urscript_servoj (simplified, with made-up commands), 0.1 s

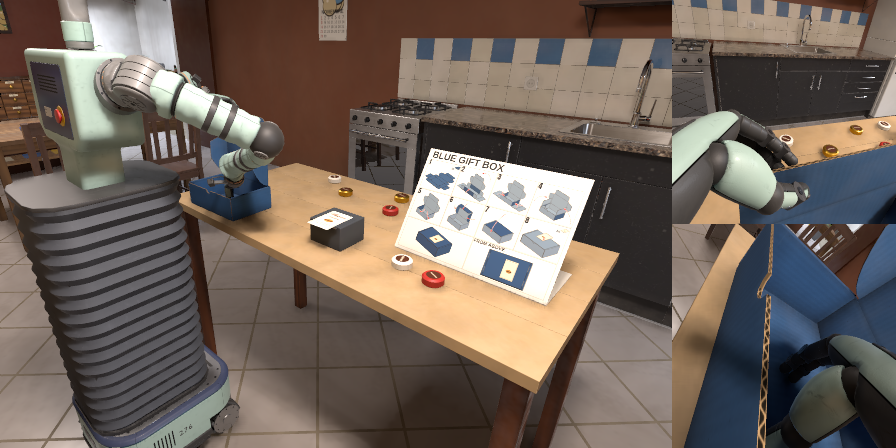R joints 53 45 -88 107 43 -39 43, 360 -54 14, 0 1 -100, 47 88 1, 67, tips 13 -1 105, 18 79 106, 4 78 105. L joints 48 53 -43 120 63 -58 107, 476 52 299, 2 -77 -64, -100 -2 0, 15, tips 13 -25 105, 18 -54 105, 3 -52 106. Torso joints 327. Base. Camera -392 -1217 545, 68 61 -41, 67 -74 1
right: servoj([0.9219, 0.7847, -1.5362, 1.8639, 0.7562, -0.6734, 0.7441])
right: rq_move(44)
right: set_thumb([0.013, -0.001, 0.105])
right: set_index([0.018, 0.079, 0.106])
right: set_middle([0.004, 0.078, 0.105])
left: servoj([0.8397, 0.9280, -0.7490, 2.1030, 1.0994, -1.0118, 1.8754])
left: rq_move(207)
left: set_thumb([0.013, -0.025, 0.105])
left: set_index([0.018, -0.054, 0.105])
left: set_middle([0.003, -0.052, 0.106])
set_torso([0.327])
set_base([0.000, 0.000, 0.0000])

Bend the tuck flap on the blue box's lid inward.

right: servoj([0.9078, 0.7841, -1.5357, 1.8510, 0.7378, -0.6513, 0.7335])
right: rq_move(43)
right: set_thumb([0.013, 0.000, 0.105])
right: set_middle([0.004, 0.080, 0.106])
left: servoj([0.8225, 0.9170, -0.7557, 2.0932, 1.0761, -0.9982, 1.8652])
left: rq_move(235)
left: set_thumb([0.013, -0.030, 0.105])
left: set_index([0.018, -0.049, 0.105])
left: set_middle([0.003, -0.046, 0.105])
